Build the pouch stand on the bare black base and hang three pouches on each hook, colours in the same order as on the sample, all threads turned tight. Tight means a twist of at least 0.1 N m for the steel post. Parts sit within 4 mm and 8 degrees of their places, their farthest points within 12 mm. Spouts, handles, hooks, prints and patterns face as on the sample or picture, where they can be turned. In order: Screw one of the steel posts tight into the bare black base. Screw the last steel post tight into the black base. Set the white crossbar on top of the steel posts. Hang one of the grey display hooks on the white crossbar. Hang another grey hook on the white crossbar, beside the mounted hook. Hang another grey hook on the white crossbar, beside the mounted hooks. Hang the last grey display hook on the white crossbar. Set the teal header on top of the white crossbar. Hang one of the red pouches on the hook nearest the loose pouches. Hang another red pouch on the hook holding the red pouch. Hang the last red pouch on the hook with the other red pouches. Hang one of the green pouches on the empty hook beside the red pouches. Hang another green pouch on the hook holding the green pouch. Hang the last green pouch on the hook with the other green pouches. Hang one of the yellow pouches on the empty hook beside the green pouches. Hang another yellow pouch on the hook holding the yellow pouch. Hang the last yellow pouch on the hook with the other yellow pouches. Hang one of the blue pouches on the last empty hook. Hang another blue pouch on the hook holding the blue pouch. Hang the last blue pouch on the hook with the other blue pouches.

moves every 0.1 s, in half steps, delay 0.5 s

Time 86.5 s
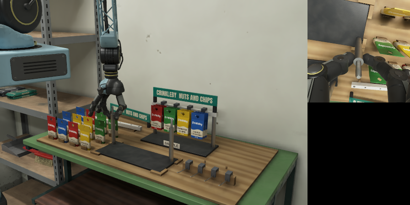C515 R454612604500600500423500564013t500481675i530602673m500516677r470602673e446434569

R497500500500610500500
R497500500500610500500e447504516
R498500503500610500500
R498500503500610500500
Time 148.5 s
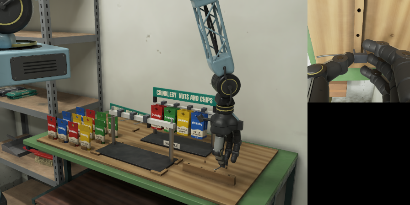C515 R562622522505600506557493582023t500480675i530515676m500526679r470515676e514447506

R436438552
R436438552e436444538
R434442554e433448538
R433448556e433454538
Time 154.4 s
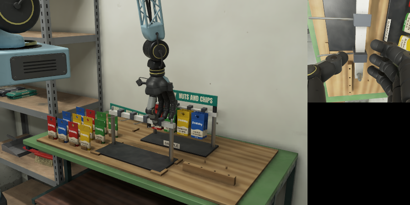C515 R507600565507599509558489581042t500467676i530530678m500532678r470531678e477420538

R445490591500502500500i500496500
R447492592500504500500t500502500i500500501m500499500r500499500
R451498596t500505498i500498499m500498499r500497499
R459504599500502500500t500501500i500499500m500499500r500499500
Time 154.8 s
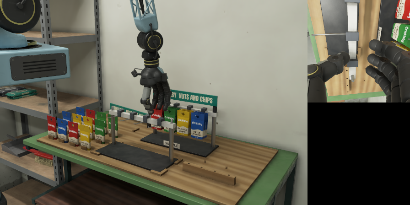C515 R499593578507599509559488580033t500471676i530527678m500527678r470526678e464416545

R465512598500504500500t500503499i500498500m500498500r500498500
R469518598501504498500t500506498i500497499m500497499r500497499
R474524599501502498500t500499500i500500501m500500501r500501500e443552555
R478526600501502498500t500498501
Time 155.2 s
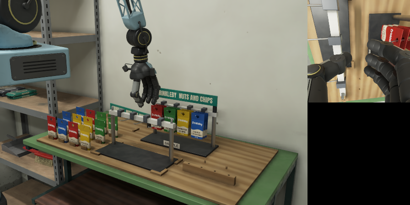C515 R488592598507599509561489578025t500475675i530524678m500523678r470523678e447419558

R478528600501504498500i500501501m500501501r500502501
R480528601t500498501
R481526599503502500500
R479526598503502500500
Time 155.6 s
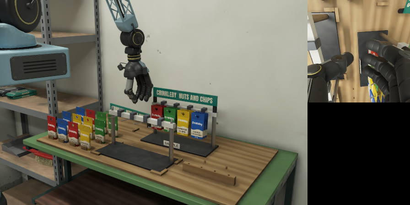C515 R481596622508599508563489577021t500478674i530522678m500522678r470521677e434429570

R479528598503504500500
R478528600
R480528601503502500500
R481528599503504500500
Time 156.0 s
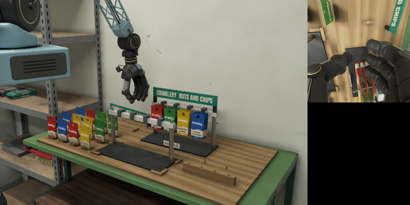C515 R477601642508599508565489575023t500476675i530523678m500523678r470523678e425443580

R479528598
R480526597503502500500
R482526588503502500500
R486524578503502500500
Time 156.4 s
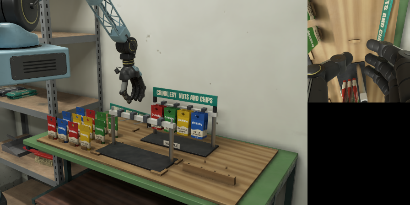C515 R472608666508599508567489574024t500476675i530523678m500523678r470523678e420460587

R487528567503502500500
R491538550
R495540531
R500524514
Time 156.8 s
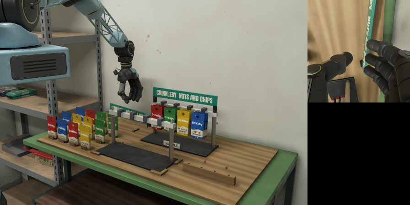C515 R468613684508599508568488572024t500476675i530523678m500523678r470523678e419482592

hold
hold
hold
R503516500
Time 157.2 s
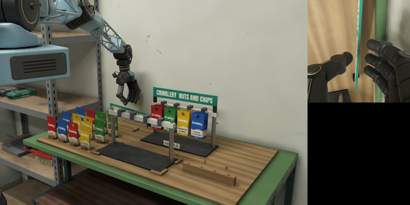C515 R465621696509599508569488572024t500476675i530523678m500523678r470523678e423503592

R504532498
R504536498
R501530498
R501528498
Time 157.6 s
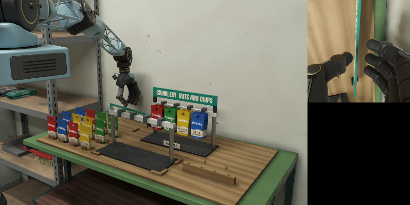C515 R465621696509599509569487572024t500476675i530523678m500523678r470523678e424504592

R501526498
R501516498
hold
hold
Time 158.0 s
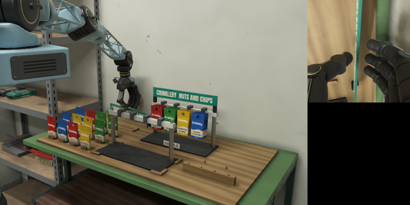C515 R466628696509599509569488572024t500476675i530523678m500523678r470523678e426511591

Rt500501501i500497500m500497500r500498500
Rt500504501i500494500m500494500r500495500
R500500500t500505500r500495500
Rt500506500i500494500m500494500r500495500
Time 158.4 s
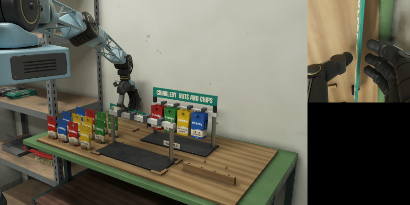C515 R466632696509599509569487572024t500476675i530523678m500523678r470523678e427516590

Rt500506500i500494500m500494500r500495500
Rt500505500i500494500m500494500r500495500
Rt500506500i500494500m500494500r500495500
Rt500506500i500494500m500494500r500494500
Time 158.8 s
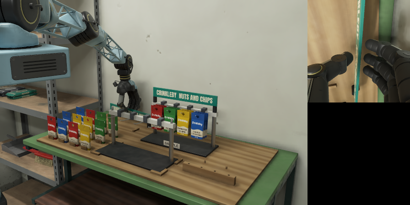C515 R466632696509599509569487572016t500478676i530519678m500518679r470519678e427516590

Rt500501500i500495500m500498500r500494500
Rt500502499i500498499m500497499r500498500
Rt500509496i500495497m500494497r500497498
Rt500517492i500492496m500491496r500494496
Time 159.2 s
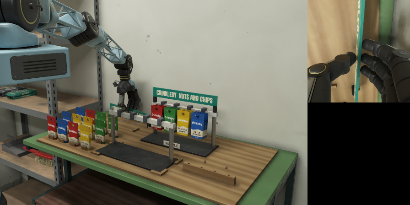C515 R466632696509599509569487572004t500484676i530512679m500512679r470514678e427516590

Rt500522490i500490496m500489495r500491496
Rt500520490i500490496r500491496
Rm500489495
hold
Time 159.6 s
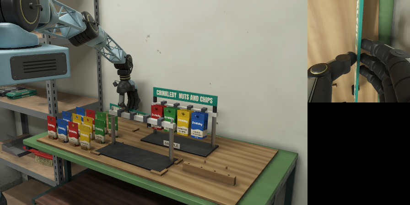C515 R466632696509599509569487572002t500485677i530510679m500510679r470511679e427516590

Rt500519491
R501496498
R499474494
R499452487e470422515
R496452470
R494470454
R494478447500498500500
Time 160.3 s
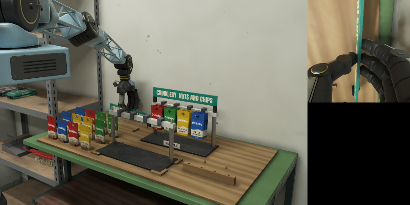C515 R466632696509599509569487572000t500487676i530510678m500510678r470510678e426515590

R493474438
R492468425497498500500
R489466416497496500500
R489464409
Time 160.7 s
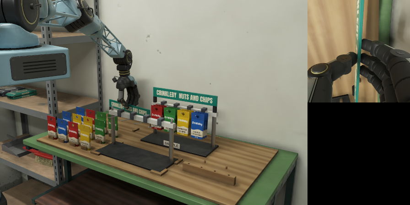C515 R465623689509599510569487572000t500487676i530510678m500510678r470510678e419496593

R486462402497496500500
R489460399
R489460399497496500500
R496460399
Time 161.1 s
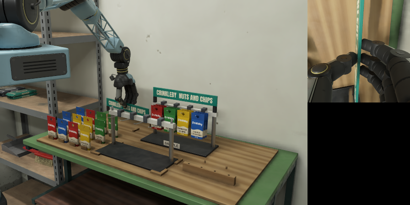C515 R463618675508599510567487573000t500487676i530510678m500510678r470510678e415474591

R503460399497496500500
R516458401497496500500
R527458404499496502500
R539460407
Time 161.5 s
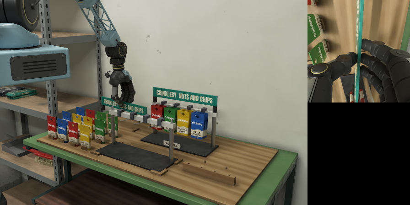C515 R460609653508599510565487575000t500487676i530510678m500510678r470510678e414452585

R548462409497498500500
R553462412497496500500e547448455
R554460413497496500500
R554460413499496502500
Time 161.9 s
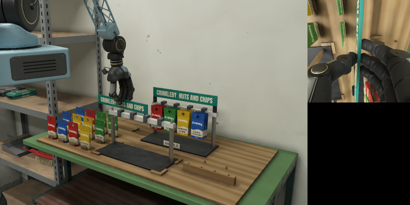C515 R462600632508599511562487577000t500487676i530510678m500510678r470510678e421434576

R556462415499496502500
R556462415
R552464417497498500500
R545468426498496499500
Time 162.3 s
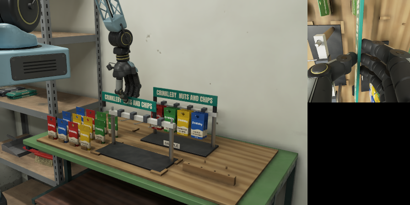C515 R473592612508599510560487579000t500487676i530510678m500510678r470510678e432421565

R536474442
R519486470
R506496492499500502500
hold
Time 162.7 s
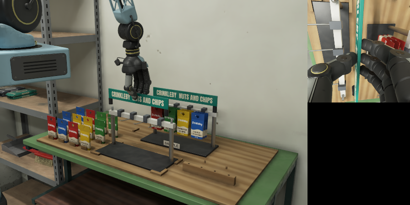C515 R485584594507599510558488580000t500487676i530510678m500510678r470510678e444411552

hold
R494500491
R487500481
R485502477
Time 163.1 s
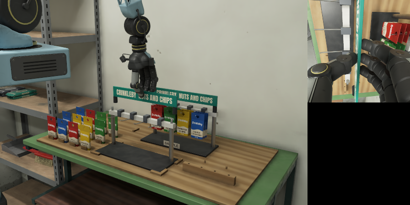C515 R489580586507599510557488581000t500487676i530510678m500510678r470510678e449407545

R488504479502502501500
R493508485
R497510493
R498508499
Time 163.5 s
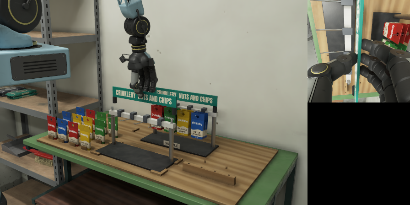C515 R488581584507599510557488581000t500487676i530510678m500510678r470510678e449407545

hold
hold
hold
hold
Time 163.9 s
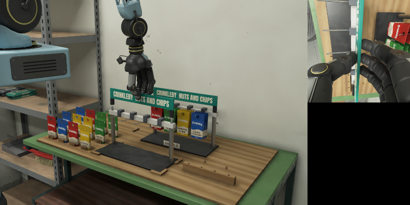C515 R486582581507599511558488580000t500487676i530510678m500510678r470510678e451407543

hold
R500504500
R500510500
R500512500
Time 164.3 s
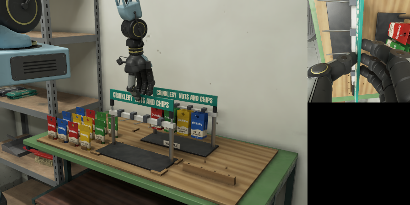C515 R486583581506599510558488580000t500487676i530510678m500510678r470510678e451407544

R500510500
hold
hold
R500500500
hold
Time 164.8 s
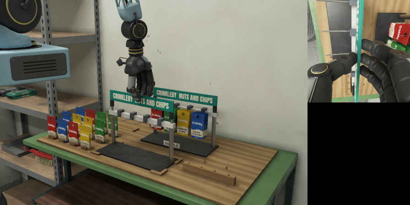C515 R486584581506599510558488580000t500487676i530510678m500510678r470510678e452408544

hold
R500504500
R500508500
R500510500
R498510499
R498512499
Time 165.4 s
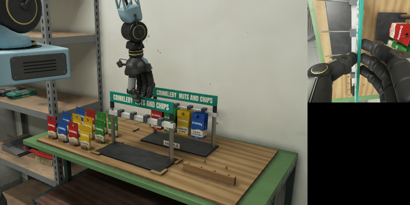C515 R486585581507599510558488580000t500487676i530510678m500510678r470510678e453409545

R498510499
R500506500
hold
hold
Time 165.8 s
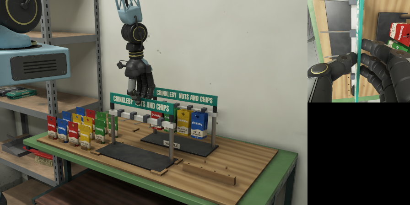C515 R486587581507599510558488580000t500487676i530510678m500510678r470510678e454410546

Rt500510496i500495498m500494498r500495498
Rt500499500i500499500m500499500r500499500
Ri500501500m500501500r500501500
hold
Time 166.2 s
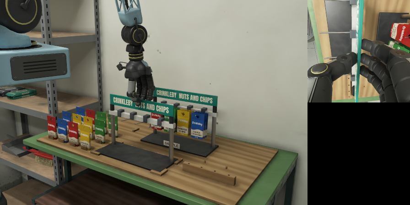C515 R486588581507599510558488580000t500487676i530510678m500510678r470510678e455411546

Rt500500499i500501500m500501500r500501500
Rt500499500i500501500m500501500r500501500
Rt500495500i500506500m500505500r500505500
Rt500490500i500510499m500511499r500509500
Rt500492500m500508499
Rt500496500i500505500r500504500
hold
Rt500501500
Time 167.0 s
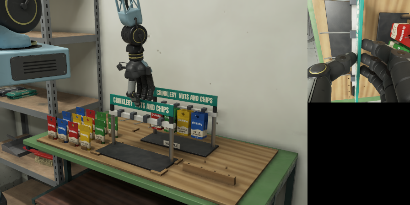C515 R486589581506599510558488580005t500484676i530512679m500512679r470513678e455411546

hold
hold
hold
hold
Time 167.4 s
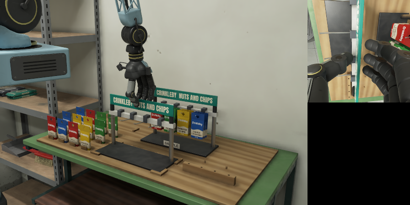C515 R486589581506599510558488580020t500477676i530521678m500521678r470520678e455411546

R500474500
R497450500t500501500i500499500m500499500
R474446506
R446456513i500499500
R423468521501498498500
R408478525
R404494525501500498500
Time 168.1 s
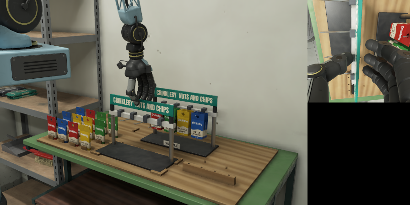C515 R486583581506599511558488580020t500477676i530521678m500521678r470520678e452407544

R404510527501500498500
R404528528501500498500
R408540525
R412548523503498500500
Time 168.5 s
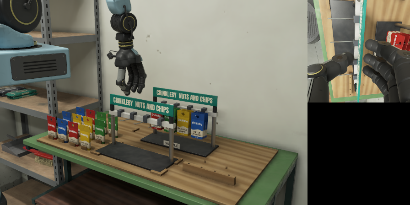C515 R471576585507599512557487581019t500478676i530520678m500520678r470520678e437401543

R415552523
R416554521503500500500
R414552525502500497500
R414552525502498497500
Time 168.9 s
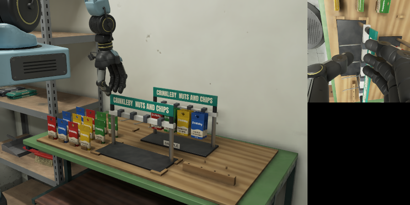C515 R450581591508599512558485580018t500478676i530520678m500520678r470520678e424404551

R413552522
R417554520503500500500
R422554520503500500500
R442556515e473552535
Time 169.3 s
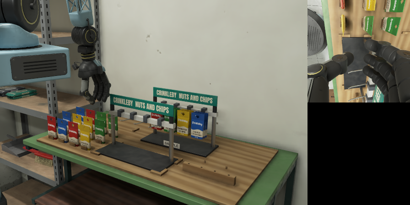C515 R430594597510599514557483581018t500478676i530520678m500520678r470520678e413412561

R466552510e497548532
R489532502
R497510500
hold
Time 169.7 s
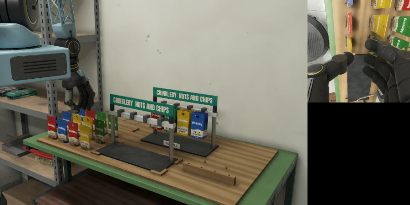C515 R414604601511598515556482581018t500478676i530520678m500520678r470520678e399423570

hold
R504506505495496504500
R507514507490494507500
R505522506490496507500
